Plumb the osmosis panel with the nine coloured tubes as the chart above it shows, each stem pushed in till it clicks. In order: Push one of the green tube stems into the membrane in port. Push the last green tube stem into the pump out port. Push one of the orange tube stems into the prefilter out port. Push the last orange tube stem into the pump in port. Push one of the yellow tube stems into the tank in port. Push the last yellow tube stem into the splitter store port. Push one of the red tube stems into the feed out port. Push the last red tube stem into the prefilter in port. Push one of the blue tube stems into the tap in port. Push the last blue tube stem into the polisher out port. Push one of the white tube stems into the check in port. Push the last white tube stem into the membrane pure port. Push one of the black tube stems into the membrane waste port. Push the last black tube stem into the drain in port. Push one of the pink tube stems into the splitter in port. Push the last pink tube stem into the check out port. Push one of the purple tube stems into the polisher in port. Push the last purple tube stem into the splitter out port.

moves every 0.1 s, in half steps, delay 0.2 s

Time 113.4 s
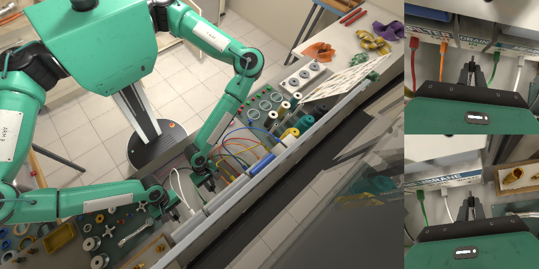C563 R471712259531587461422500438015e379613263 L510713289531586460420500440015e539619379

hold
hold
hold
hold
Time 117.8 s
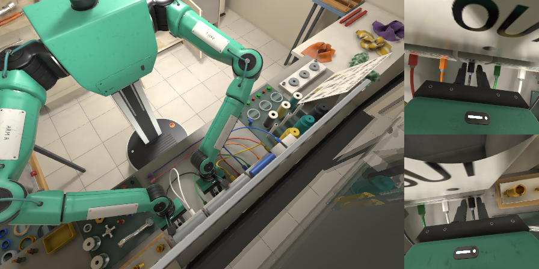C563 R476710252531587462422500437024e383612264 L516713284530586459419500441024e538618378

R467424539500504500500 L469424547500498500500
R465432542500508500500e475458498 L464434554500494500500
R464458546500512500500 L461462567500486500500
R463486549500518502500 L455490582502480500500
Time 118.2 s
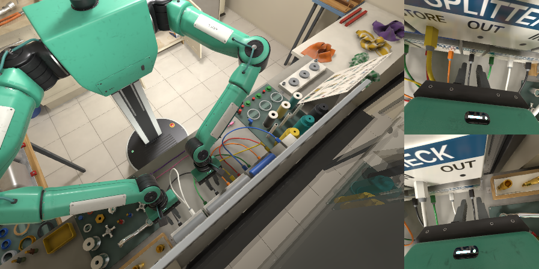C563 R471696258531587462422501438024e375603263 L510699291530586459420500441024e542609382

R461508551500524502500 L451510591502476500500
R461516551500528500500 L449518593500474500500
R460520553500528500500 L448524596500472500500e494524491
R460518553498528500500 L450524597500472500500e491530490
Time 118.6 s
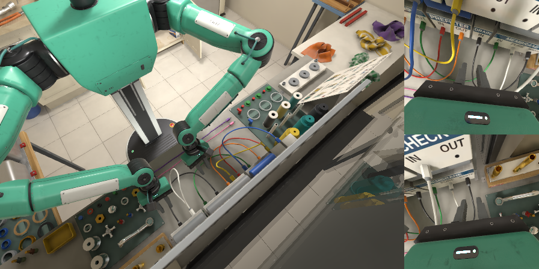C563 R463692268526587458415500448024e373601263 L501694307535586464428500431024e544607385

R461518549498528500500 L461520592500472500500
R466516544500530500500e521524503 L477520588502470500500
R472514538500532500500e528518503 L508516581502466500500
R477512533500534500500 L535514572500464500500
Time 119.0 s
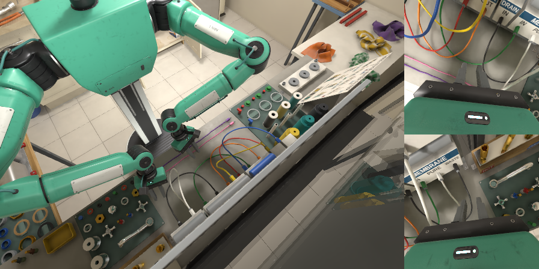C563 R455696279517587453406500467024e376606263 L491699327542586471443499417024e543614384

R480510528500536502500 L554510567500464500500
R482508525500538502500 L562506565500464500500
R482510525500538500500 L564508564500462500500
R480510526500538500500 L563508562500462500500
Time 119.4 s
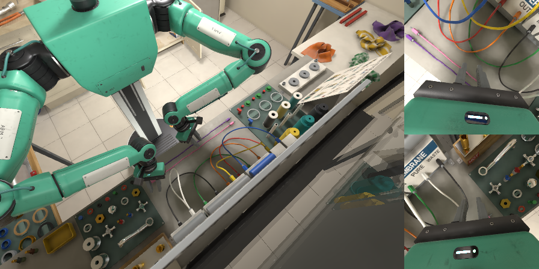C563 R450699285504587451400500492024e381611264 L497702343547586483466500406024e547619391

R480508526500538500500 L563506562500462500500
R480508526500538500500 L563506562500462500500
R482508525500538500500 L561508563500462500500
R482510525500538500500 L561508563500462500500
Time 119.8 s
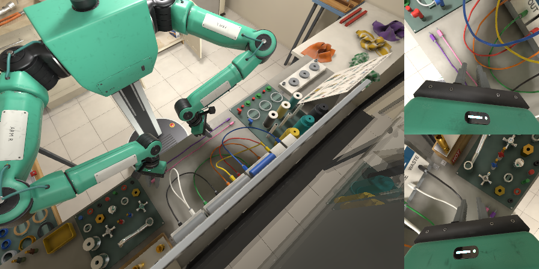C563 R446701291490587452402500520024e385617265 L511704356550586496494500400024e554620406

R482510525500536500500 L561506563500462500500e516492570
R480510526500536500500 L561506563500462500500
R480508526498538500500 L561506561500462500500
R480512528500538502500 L558510560500462500500
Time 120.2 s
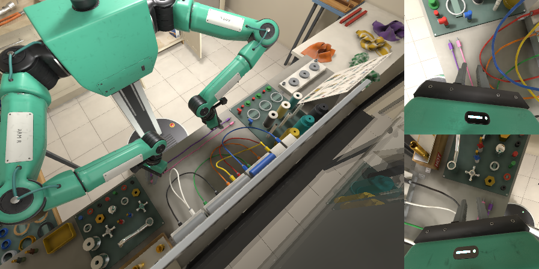C563 R442704296477587456411500546024e388622266 L525706369549587511522500402024e559620422

R485522522500536500500 L550522551500464500500
R488538517500532500500 L539538542502468500500
R490560511500526500500 L525558525502474500500
R493572504500520500500 L513568509500480500500
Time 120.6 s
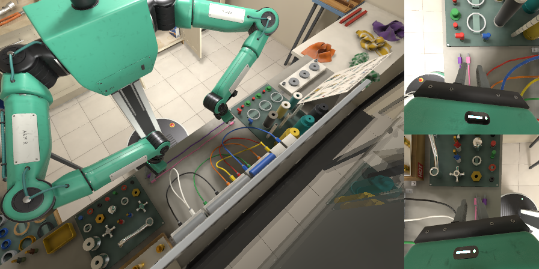C563 R439707301466587464427500569024e389628268 L537709381544587524548500412024e560619437

R496566501500512500500 L502564501500488500500
R498548500 L498546500
R499524502 L496524501
hold
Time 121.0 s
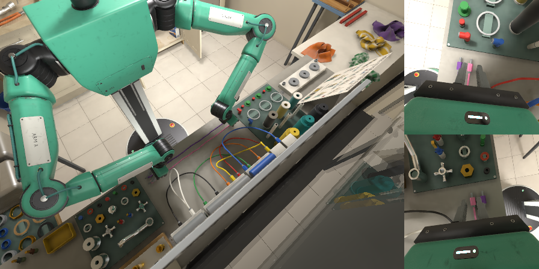C563 R438721302460586469439500579024e390637271 L541723385539587531561501421024e559626437

hold
hold
hold
hold
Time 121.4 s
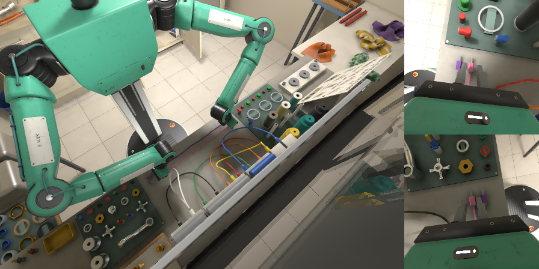C563 R438724302460586469439500579024e391639272 L541726385539587531561501421024e559628436

R496500499
R493500498 L496496499
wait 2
R498498500
hold
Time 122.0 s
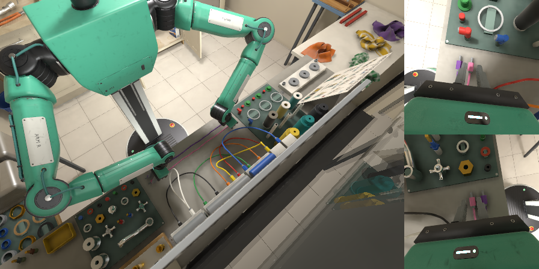C563 R437724302460587469439500579024e390639271 L541726385539587531561501421024e559628436

R499506502 L498508500e499500490
R500522502 L498524499500498498500
R500532500 L498532499
R498532500 L498530499
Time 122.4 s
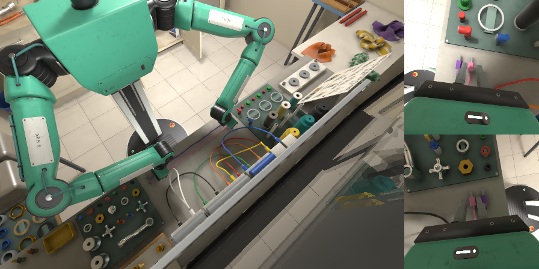C563 R437725302460587469439500579024e390639271 L541727385539587531561500421024e559628435

R498520500500500498500 L500518500
R499508502
L496500501
hold
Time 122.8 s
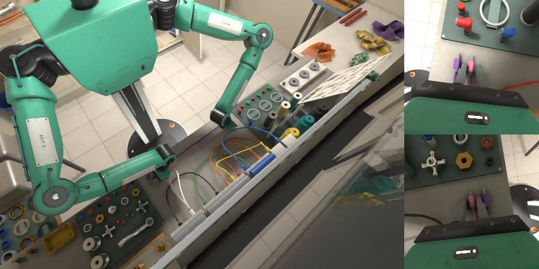C563 R438731302461587469439500579024e391643273 L541733384540586531562500421024e558631433

hold
R498498500500500500476 L498498500498500500476
hold
hold
hold
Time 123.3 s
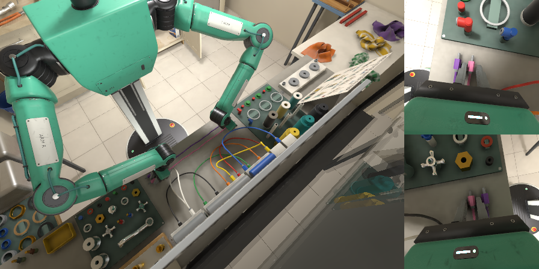C563 R438731302461587469439500579016e391643273 L541733384540586531562500421016e558631433

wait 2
R498482500 L496478501
R498462500 L496454499
R500444500 L496434499500502500500
R500432502500498500500 L494424501500504500500
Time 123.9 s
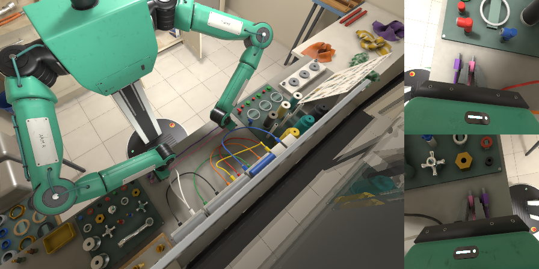C563 R438730302460587469439500579015e391642273 L541731384540587530562499421015e558630434

R500426506500490498500 L492420500500510500500
R504424507499482496500 L489422499498516500500
R507426511499474496500 L486426493496524499500e507460519
R509430512501468496500 L483430490494530500500e504462516
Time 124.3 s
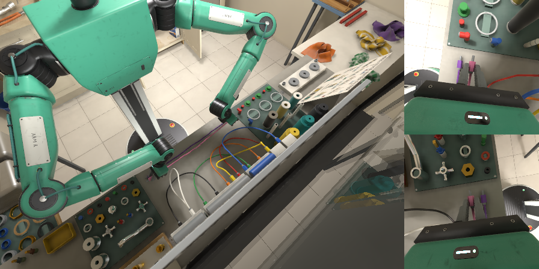C563 R438716303462587468436501577015e390635270 L540716384540587528558499419015e560623438

R511436510500466494500 L477436483494534500500e502468510
R511442503498466492500 L470440472494536500500e501472496
R511448493498464492500 L462448454494536500500
R510452483500464494500 L456452439494536501500
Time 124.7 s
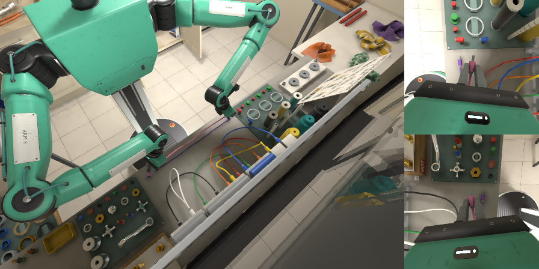C563 R441701305474588461421504561015e390625268 L537702381545588515540495409015e561615442

R509456477500464494500 L451454430494536501500
R509458479500464492500 L449456428492534500500
R511456479498464492500 L447456429492536500500
R511456479498464492500 L447456431492536500500e494476442
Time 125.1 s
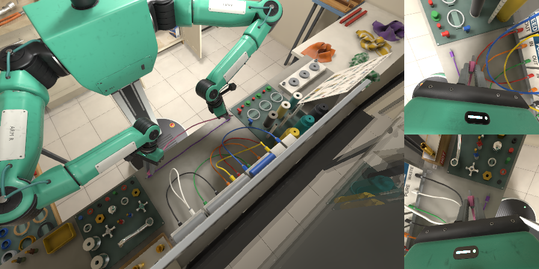C563 R443691302490589455408508538015e386616265 L528691370546589499515491401015e561611435

R511456479500464492500 L449456428492536502500e490472443
R511458479500464492500 L448458426494534501500
R513460476500466494500 L448462426494534501500
R514466474499466494500 L452468423492534500500
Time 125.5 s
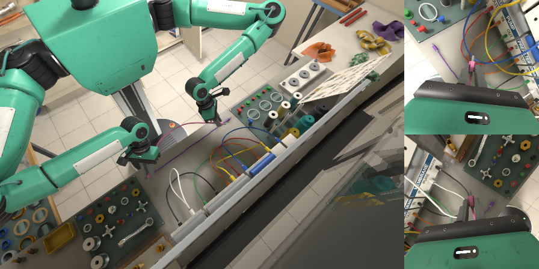C563 R446682297507589454402514512015e377607263 L517682354544588482488486402015e559606423

R520476466499468494500 L456478414492532500500
R527488460500470492500 L460490407494530501500
R531498453500472492500 L462500400494530501500e478496437
R533502450500472494500 L464504398494528501500
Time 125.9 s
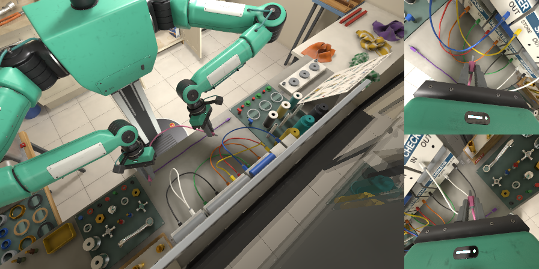C563 R450675291522588458403518487015e366602262 L507676337537587468465481408015e556603411

R532502449499472494500 L466506397494528500500
R532502449499470494500e476496502 L466508399492528502500
R532502447499470494500e478494501 L468506399492528502500
R531502445500472494500 L473506400494528501500
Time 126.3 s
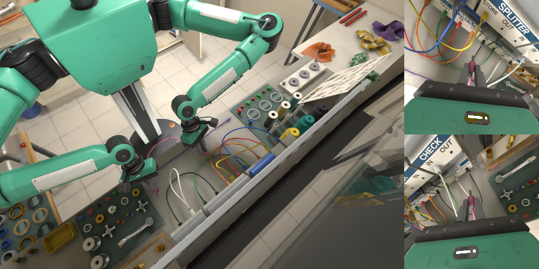C563 R457675280535587464408523467015e358602262 L500677315529586458446478418015e551603397

R532506447500474494500 L480510406494526500500
R533510450499478494500 L489514416494522501500
R535516458499484496500 L503518431494516501500
R537518468500488498500 L515520447496512501500
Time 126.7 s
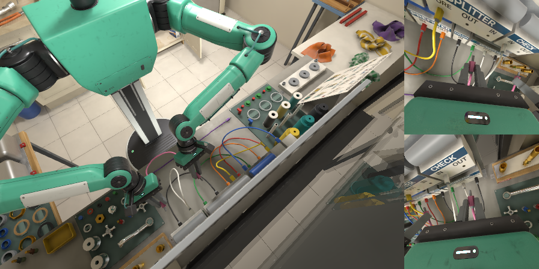C563 R463677268545585472418526449015e354601263 L494679293519584450431475432015e545605386

R533516477500492498500 L518518465498508500500
R525512483 L515512476498504500500
R511506493 L508506490
hold
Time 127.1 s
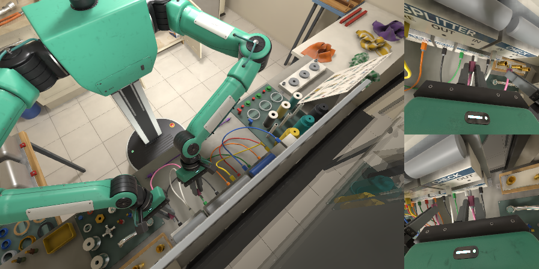C563 R471681260549584476424528441015e358603262 L495683280513583446425473440015e541608381

L501498504
hold
hold
hold
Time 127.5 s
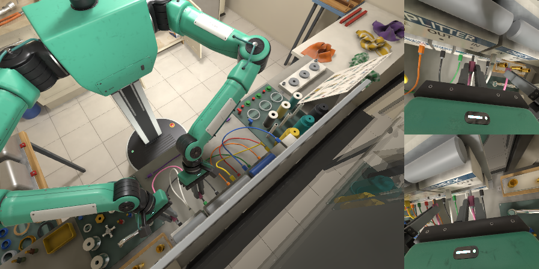C563 R472682259550584476424528441015e359604262 L496684278513583445425472440015e541609381

R501498504 L501498504
R503498505 L501498506
hold
hold
hold
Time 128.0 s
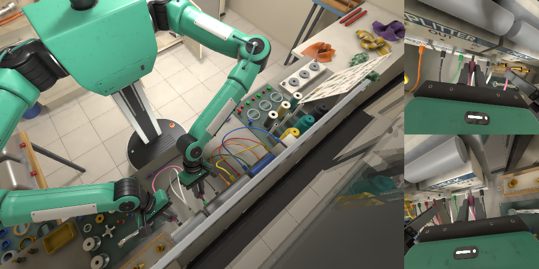C563 R472682259550584476424528441015e359604262 L496684279513583446425472440015e541609381

hold
hold
R499494496498498500500 L510496499500502500500
R499492490 L520494497500504500500
R501494487e506492500 L519494495
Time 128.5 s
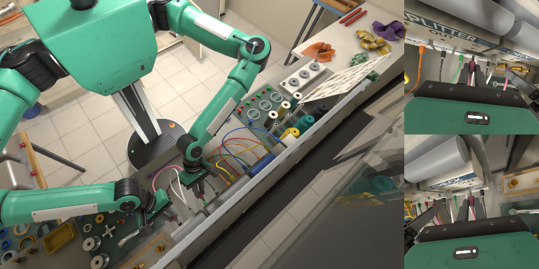C563 R473682259550584476425528441015e360604262 L497684279513583446425472440015e541609381

R506498490 L511496493e497494495
R510498491 L508498492e494496491
R510496491 L510496489
R507498494 L507500494
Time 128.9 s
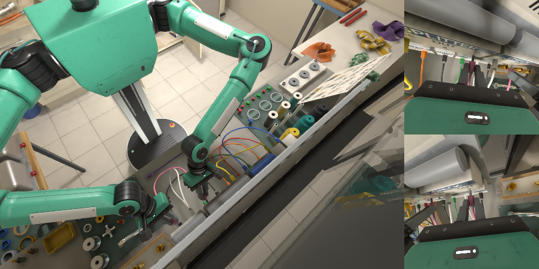C563 R473681256550584476425527440015e360602262 L500683277512583445424473441015e542609382

hold
hold
R507498494 L506498492
R513498486 L513498484
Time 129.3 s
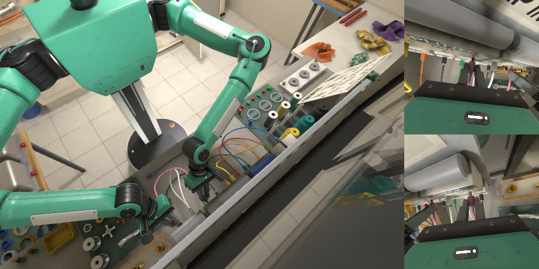C563 R474681255549584476425527440015e361602262 L501683276512583446424473441015e541608381

R517498479 L517498479
R519498479500500498500 L517498479
L517500479
hold
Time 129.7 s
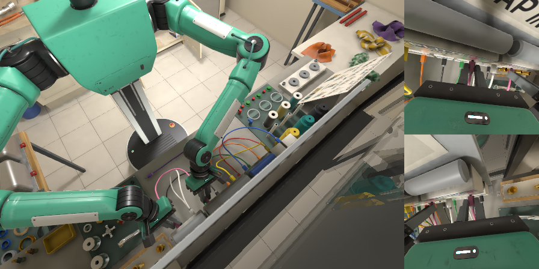C563 R476681253549584477425527440015e363602262 L503683274512584446424473441015e541608380

R507498494 L508498492
R502498500 L503498497
hold
L503498497
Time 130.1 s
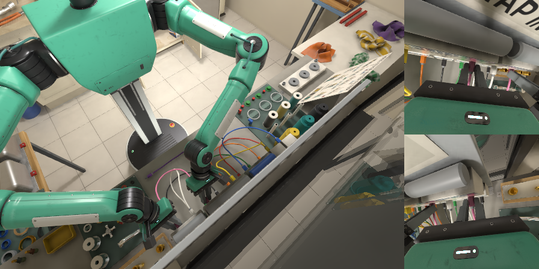C563 R476681252549584477425528440015e364602262 L503684274512584446424473441015e540609380

hold
hold
R504498499498500499510 L503498497498500500510
R502498500498500499509 L503498497498500500509
R502498500
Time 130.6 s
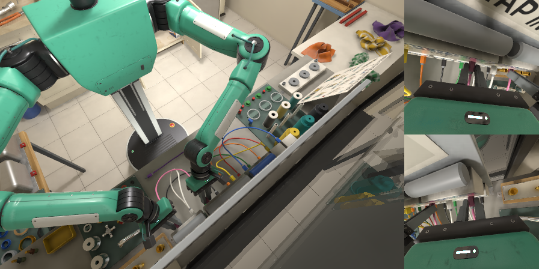C563 R476681252550584477425528440015e363602262 L503684274512583446424473441015e541609380

hold
hold
hold
hold
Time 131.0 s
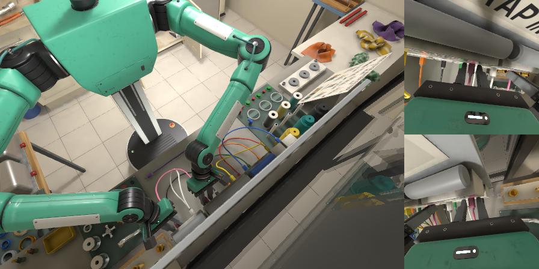C563 R477681252550583476425528440024e363602262 L503684273512583446424472441024e541609380

hold
R490486509 L497486513
R476472520 L492472527
R460464537 L485460539
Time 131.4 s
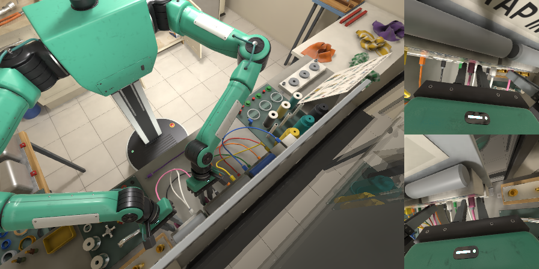C563 R476681252550583476425528440024e363602262 L503683273512583445424472441024e541609380

R449466552 L479458549
R442474564500502502500 L480464559501498498500
R442484566500506502500e462492505 L484474568502494500500
R450498562501514504500 L497492579504486499500
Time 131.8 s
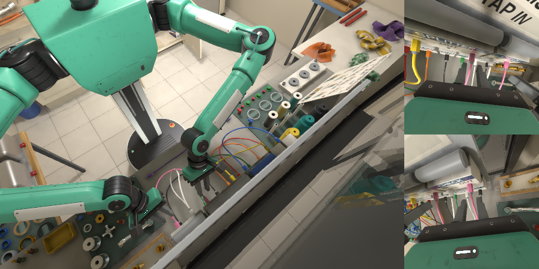C563 R467674260550583476425528440024e354600263 L500675281512583445424472441024e544604385

R458510556501522504500 L513506592504478499500
R466518552501526506500 L523516599506472500500
R469522547502530508500 L526522605506470500500e524506547
R470524547500532508500 L529526608506468500500e522506548
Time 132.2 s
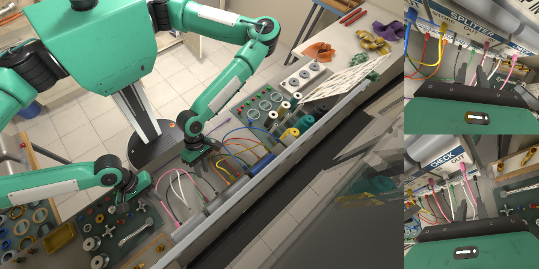C563 R457675272545584471418526450024e348600264 L500674299519584449431474432024e548602392

R470522547500532506500 L529526608506468499500
R470522547500530506500 L529526606508470498500
R468524545500530506500 L527526607508470498500
R468524545501532506500 L527526607506468500500
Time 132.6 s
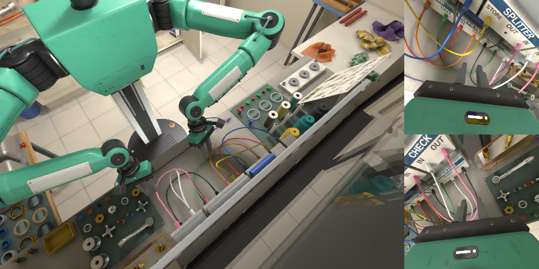C563 R451680282533586462407522470024e354603263 L506680321530586458449477417024e554603403

R468522545501532506500 L527526607506468500500
R468522545500532506500 L528524604508468498500
R470524543500532506500e550524502 L529526600508468498500
R474526537502534508500 L529528590508466498500
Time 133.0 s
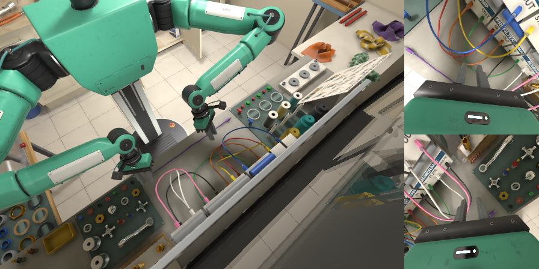C563 R444685291520588456402518493024e362609262 L512685343538588470469482407024e558607416

R479528530502534508500 L530530579508466500500
R482530525500534508500 L534532568508464500500e505512536
R483530523500536508500 L535532563506464499500
R483530523501536506500 L532532562506464499500
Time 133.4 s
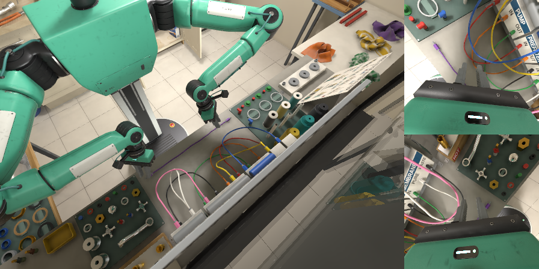C563 R439691298504589454402513517024e372615263 L519692361544589485493487401024e560612427

R483530521501536506500 L532532562508464498500
R485528520500536508500 L532530560508464498500
R485530522500538508500 L532532560508464500500
R483530523500536508500e532522511 L532532560508464500500
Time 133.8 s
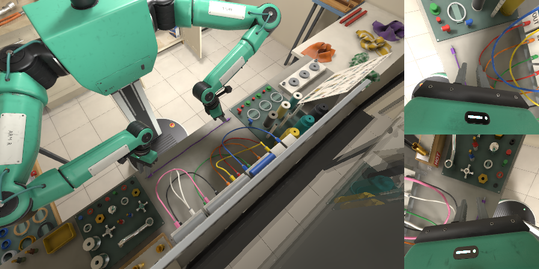C563 R436698303487589456410508543024e380623265 L527699375547588502519492402024e561615435

R483532523501536506500e533504508 L529534559506464499500
R486540518501534506500 L525544551506466499500
R489554515501532506500 L519556541506468500500
R492570510501526506500 L512568522506474499500e496532483
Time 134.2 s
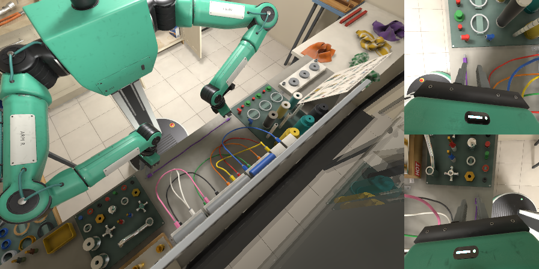C563 R433705307471588462424503565024e386627267 L534707387544588519545496411024e560618443

R495574503501520504500 L504572507504480499500e494536468
R496564501500512502500 L500562502502488500500e495530472
R498546500 L498544500
R499524502 L496522501
